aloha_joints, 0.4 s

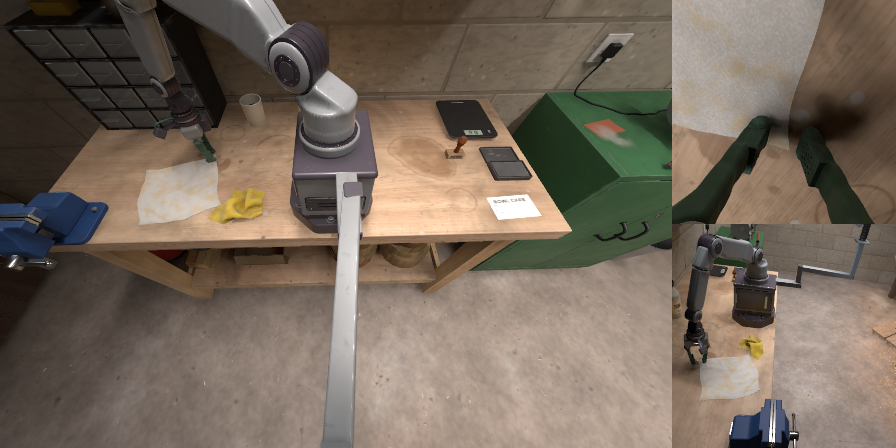R joints 26 65 95 1 20 -44, 394 -187 896, 0 1 -100, 30 -95 -1, 26. Camera -2 393 1410, -1 -51 -86, -100 3 0
[0.445, 1.138, 1.657, 0.013, 0.354, -0.767, 0.26]

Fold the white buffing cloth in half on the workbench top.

[0.439, 1.146, 1.663, 0.011, 0.338, -0.760, 0.00]
